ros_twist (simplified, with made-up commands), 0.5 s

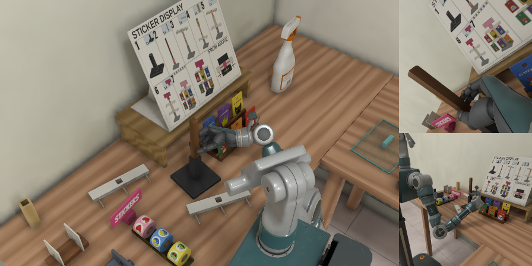R 439 -310 154, 31 94 -11, 95 -31 -1, 15, tips 15 31 124, 24 61 126, 6 61 125, -10 43 56, -22 42 51. Base. Camera -73 495 1209, 37 -59 -72, -85 -52 -1

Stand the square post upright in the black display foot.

twist: {linear: {x: 0.000, y: 0.000, z: 0.000}, angular: {x: 0.00, y: 0.00, z: 0.00}}
gripper: {position: 0.030}
thumb: {thumb_x: 0.000, thumb_y: -0.023, thumb_z: 0.001}
index: {index_x: 0.001, index_y: 0.025, index_z: 0.000}
middle: {middle_x: 0.000, middle_y: 0.022, middle_z: 0.001}
ring: {ring_x: 0.001, ring_y: -0.001, ring_z: 0.004}
little: {little_x: -0.001, little_y: -0.004, little_z: 0.006}
cmd_vel: {linear: {x: 0.000, y: 0.000}, angular: {z: 0.000}}
